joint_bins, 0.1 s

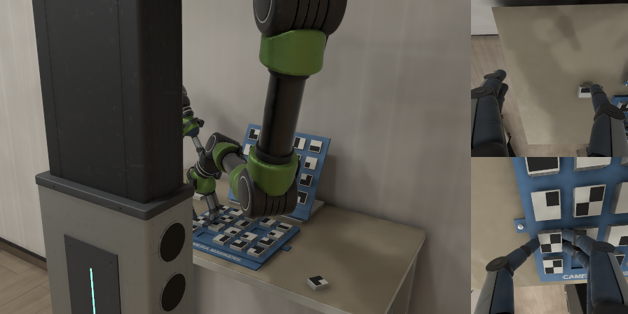R joints -48 8 85 28 -63 133, 375 173 28, 1 0 -100, -2 -100 0, 33, tips 0 -24 145, 12 26 147, -12 26 147. L joints 25 37 54 36 -111 65, 613 400 98, -1 0 -100, -13 -99 0, 126, tips 0 75 145, 12 -74 147, -12 -74 147. Torso joints 715. Base. Camera -629 -540 632, 81 49 -32, 52 -85 3

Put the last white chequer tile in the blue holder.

128 128 128 128 128 128 73 128 127 128 128 129 128 128 129 128 128 128 128 128 128 128 255 128 128 128 128 128 128 128 128 128 128 128 128 128
